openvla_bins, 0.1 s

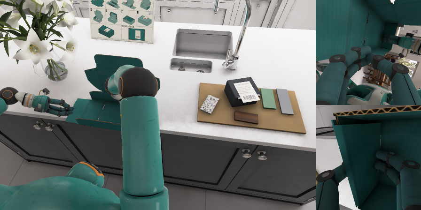R -70 57 954, 39 56 74, -91 9 41, 28, tips 0 -24 146, 12 22 146, -12 20 146. L -395 21 943, 89 25 37, 45 -56 -70, 0, tips 0 3 143, 12 -3 145, -12 -3 145. Base. Camera 824, -5 -60 -80

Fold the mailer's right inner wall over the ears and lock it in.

128 128 128 128 128 128 0 128 134 124 128 123 126 128 123 126 128 128 128 128 128 128 1 128 128 128 128 128 128 128 128 128 128 128 128
